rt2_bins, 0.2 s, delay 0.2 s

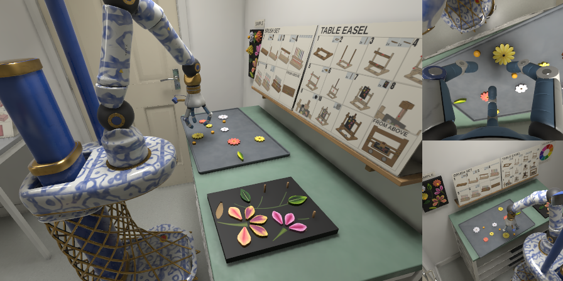R 341 174 88, 0 -2 -100, 76 65 -1, 56, tips 0 -37 139, 31 18 139, -31 18 139. Base. Camera 260 -673 470, 14 86 -49, 98 -20 -6

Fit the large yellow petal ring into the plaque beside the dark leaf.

0 128 131 116 129 129 128 150 128 128 128 128 128 128 128 128 128 128 128 128
